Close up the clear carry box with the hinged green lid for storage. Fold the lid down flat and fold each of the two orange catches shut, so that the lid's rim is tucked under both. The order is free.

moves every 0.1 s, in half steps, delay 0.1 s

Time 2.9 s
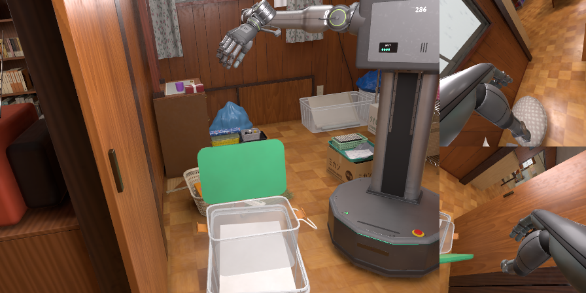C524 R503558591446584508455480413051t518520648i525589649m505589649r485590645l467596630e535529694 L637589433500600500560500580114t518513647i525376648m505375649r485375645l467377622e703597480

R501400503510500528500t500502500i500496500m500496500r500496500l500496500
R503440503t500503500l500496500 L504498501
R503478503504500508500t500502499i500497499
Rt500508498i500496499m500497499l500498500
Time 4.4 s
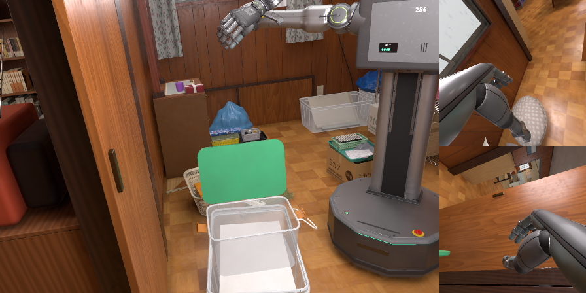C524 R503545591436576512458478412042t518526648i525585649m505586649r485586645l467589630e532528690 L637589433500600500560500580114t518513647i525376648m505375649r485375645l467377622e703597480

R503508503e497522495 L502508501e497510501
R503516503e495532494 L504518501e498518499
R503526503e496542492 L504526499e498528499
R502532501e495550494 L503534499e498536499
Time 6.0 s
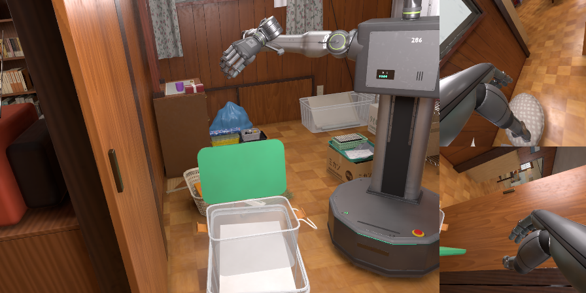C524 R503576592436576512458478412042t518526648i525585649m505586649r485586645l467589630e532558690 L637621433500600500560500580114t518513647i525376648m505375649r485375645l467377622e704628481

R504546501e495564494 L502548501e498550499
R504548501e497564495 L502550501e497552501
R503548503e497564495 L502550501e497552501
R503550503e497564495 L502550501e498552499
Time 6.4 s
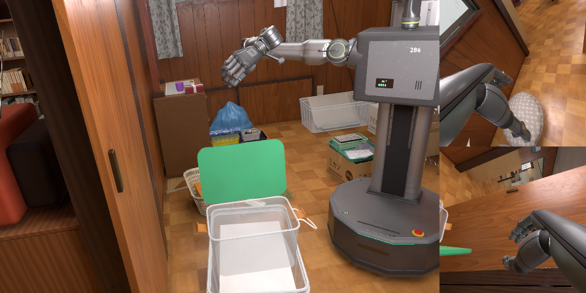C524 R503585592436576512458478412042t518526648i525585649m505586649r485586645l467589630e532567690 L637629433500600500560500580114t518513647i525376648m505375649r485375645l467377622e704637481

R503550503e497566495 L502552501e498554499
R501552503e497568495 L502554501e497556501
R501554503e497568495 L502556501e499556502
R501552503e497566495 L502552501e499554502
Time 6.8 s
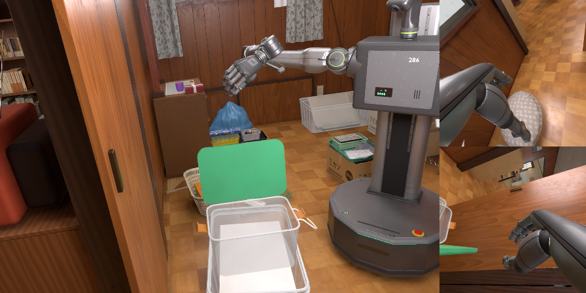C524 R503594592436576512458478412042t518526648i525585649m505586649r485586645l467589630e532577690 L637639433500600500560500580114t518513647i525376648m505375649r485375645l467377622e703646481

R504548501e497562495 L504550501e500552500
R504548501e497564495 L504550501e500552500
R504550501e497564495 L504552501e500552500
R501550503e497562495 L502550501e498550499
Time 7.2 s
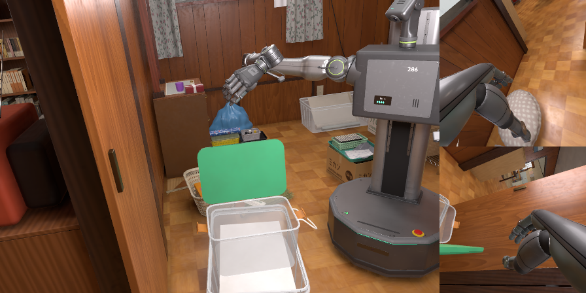C524 R503603592436576512458478412042t518526648i525585649m505586649r485586645l467589630e532586690 L637648433500600500560500580114t518513647i525376648m505375649r485375645l467377622e704655481

R501548503e497562495 L502548501e498550499
R501548503e497562495 L502548501e498550499
R504550501e497564495 L502550501e497552501
R504548501e497562495 L503550499e498552499
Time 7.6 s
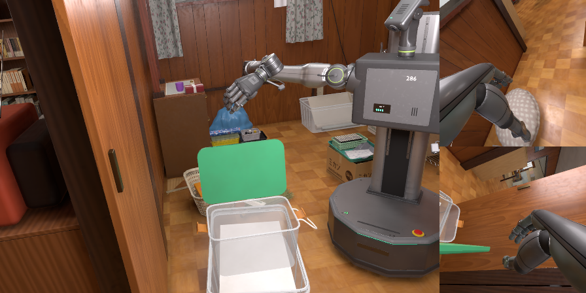C524 R503611592436576512458478412042t518526648i525585649m505586649r485586645l467589630e532593690 L637656433500600500560500580114t518513647i525376648m505375649r485375645l467377622e704662481

R503550503e497564495 L502552501e497554501
R501550503e497564495 L502552501e498554499
R501552503e497566495 L502554501e497554501
R501550503e497564495 L502552501e497552501
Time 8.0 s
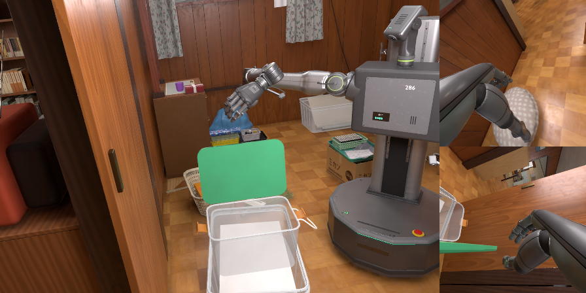C524 R503621592436576512458478412042t518526648i525585649m505586649r485586645l467589630e532604690 L637666433500600500560500580114t518513647i525376648m505375649r485375645l467377622e704674481

R504548501e497562495 L502548501e498550499
R504542501e497558495 L502542501e497548497
R504536501e497552495 L502536501e497542495
R501526503e497542495 L503528499e497532497
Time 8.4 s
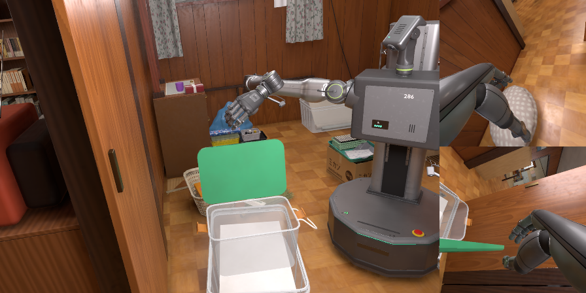C524 R503630592436576512458478412042t518526648i525585649m505586649r485586645l467589630e532613690 L637674433500600500560500580114t518513647i525376648m505375649r485375645l467377622e703682481

R501516503 L502518501e498522499
hold
hold
hold
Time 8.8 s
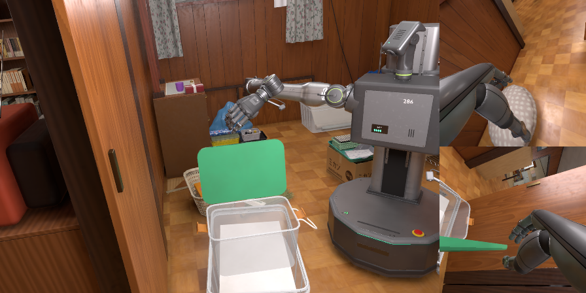C524 R503632592436576512458478412042t518526648i525585649m505586649r485586645l467589630e532615690 L637677433500600500560500580114t518513647i525376648m505375649r485375645l467377622e703684480

R511524499503496499500
R520548496505490497500
R526564496508486496500
R525566495508482496500t500502500i500498500m500499500r500498500l500498500
R521560494509480492500t500503500i500499500
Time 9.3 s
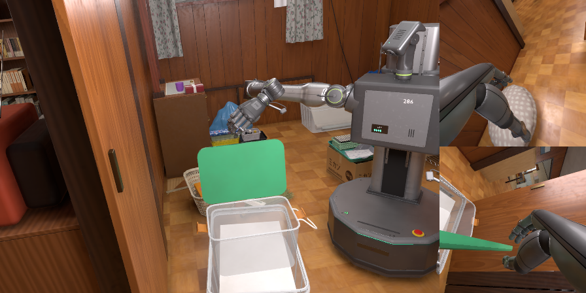C524 R506640591437577511463482409041t518526648i525585649m505586649r485586645l467588630e533620691 L637677433500600500560500580114t518513647i525376648m505375649r485375645l467377622e703685480

R513552491509476490500t501508499i500496500m500498500r500496500l500496500
R508536481510472486500t500502500i500498500m500498500
R503522470509468484500t500502500i500496500m500495500r500496500l500496500
R500508454506464481500t499502500i500496500r500497500l500496500
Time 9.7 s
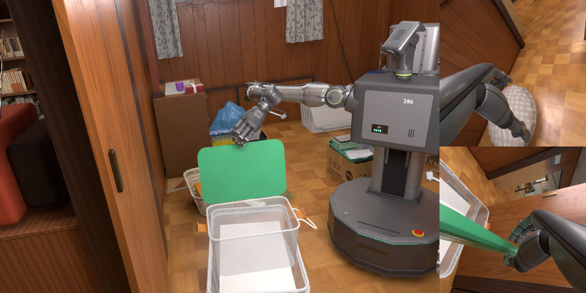C524 R508649588440580507475490404034t518531648i525582649m505583649r485581645l467584630e534622693 L637677433500600500560500580114t518513647i525376648m505375649r485375645l467377622e703685480

R497502441502462480500i500496500m500495500r500497500
R496500425498460479500t500504499i500499500m500500499r500496500l500496500
R497504415496460478500t500499500i500501500m500501500r500501500l500501500
R497512407494462477500t500499500m500501500
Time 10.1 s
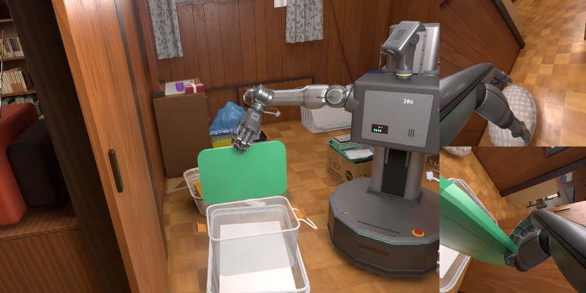C524 R508650577450586496497493400027t518534647i525578649m505579648r485577645l467580630e530635683 L637677433500600500560500580114t518513647i525376648m505375649r485375645l467377622e703685481

R498520405496464478500t500496501i500503500m500502501r500505500l500505500
R499528401498468479500i500503500m500502500r500504500
R502536400502472480500t500498500i500502500r500502500
R503544401508478481500t500496500i500504500m500504500r500504500l500504500
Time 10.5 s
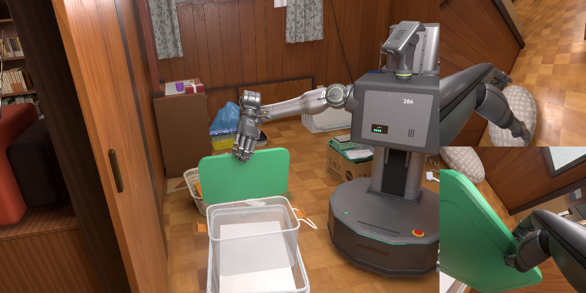C524 R508654560464592485517491402033t518530648i525581649m505581649r485582645l467584630e527653660 L637677433500600500560500580114t518513647i525376648m505375649r485375645l467377622e703685481

R503550403515486484500t500499500i500501500m500501500r500501500l500501500
R504558407523492486500t500496500i500503500m500503500r500503500l500503500
R507564410528498490500t500499500i500501500m500501500r500501500l500501500
R509570415532502491500t500495500i500504500m500504500r500504500l500504500
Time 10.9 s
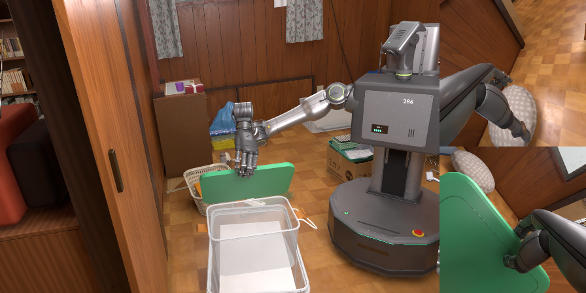C524 R509664543476597492525498403040t517527648i525585649m505584649r485585645l467587630e530665630 L637677433500600500560500580114t518513647i525376648m505375649r485375645l467377622e703685481

R508576421533506494500t500499500i500501500m500501500r500501500l501501500
R507582429535510494500t501496500i500504500m500504500r500504500l501504500
R505586437535512494500t501499500i500502500m500501500r500501500l500501500
R506588447533514494500t501495500i500505500m500504500r500504500l500504500
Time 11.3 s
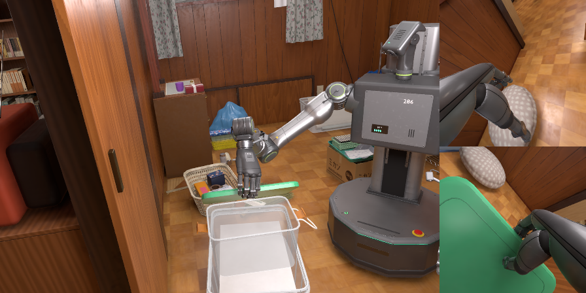C524 R510678531481597512523516404047t518523648i525589649m505588649r485589645l468591630e539671606 L637677433500600500560500580114t518513647i525376648m505375649r485375645l467377622e703685481

R503590455531516493500t500498500i500502500m500501500r500501500l500501500
R505588464530516492500t500494500i500504500m500504500r500504500l500504500
R504580472526516491500t500497500i500501500m500502500r500502500l500502500
R506570481521514492500t501494499i500504499m500505500r500505500l500505500
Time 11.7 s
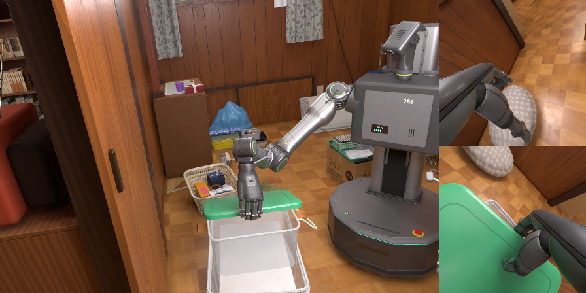C524 R511694523489594533516534407057t517518648i525594649m505591649r485592645l467594630e547672591 L637677433500600500560500580114t518513647i525376648m505375649r485375645l467377622e703685481

R505558489519512493500t501491499i500507499m500507500r500508500l500507500
R506544494513510493500t501488499i500511499m500509500r500511499l500508500
R509530492506508495500t500493501i500511500m500508500r500508500l500507500
R512510489496504499500t500498501
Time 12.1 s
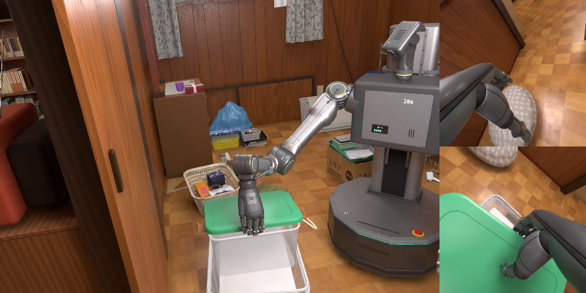C524 R513704521497590543512544411077t518507647i525605648m505600649r485603644l467603630e550672586 L637677433500600500560500580114t518513647i525376648m505375649r485375645l467377622e703685480

R518494483489502503500i500499501m500503500l500502500
R517486486489500503500i500496501
Ri500496500r500499500
Rm500499500
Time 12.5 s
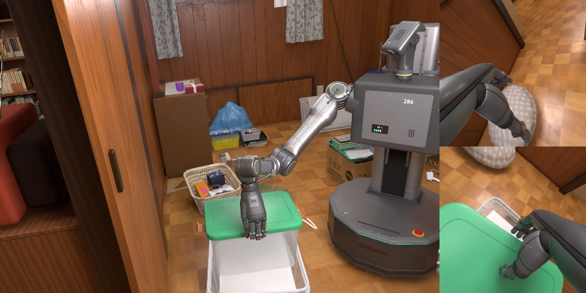C524 R516704518497592539511539409080t518507648i525605649m505605649r485605645l467605630e551674587 L637677433500600500560500580114t518513647i525376648m505375649r485375645l467377622e703685480

Ri500499500
hold
hold
L500498500
R497498501
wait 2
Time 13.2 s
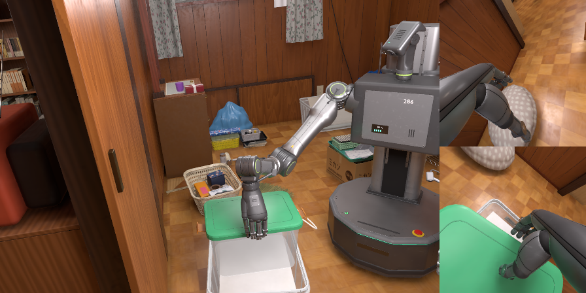C524 R516704518497592539511539409079t518507648i525604649m505604649r485604645l467605630e551674587 L637677433500600500560500580114t518513647i525376648m505375649r485375645l467377622e703685480

R500498500
hold
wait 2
R525490493491498503500
R548480486479496506500
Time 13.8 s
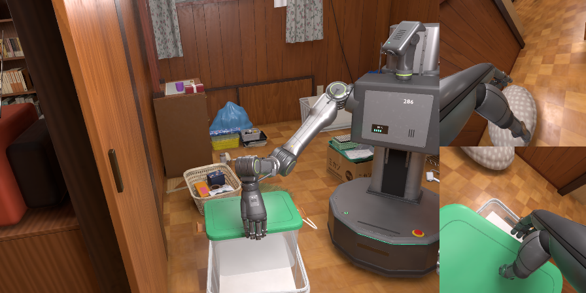C524 R516704518496592538511538408079t518507648i525604649m505604649r485604645l467605630e551674587 L637677433500600500560500580114t518513647i525376648m505375649r485375645l467377622e703684480

R571474486470496508500
R581472494468496509500
R589472504466496508500
R594472514464496510500i500501500m500501500r500501500l500502499
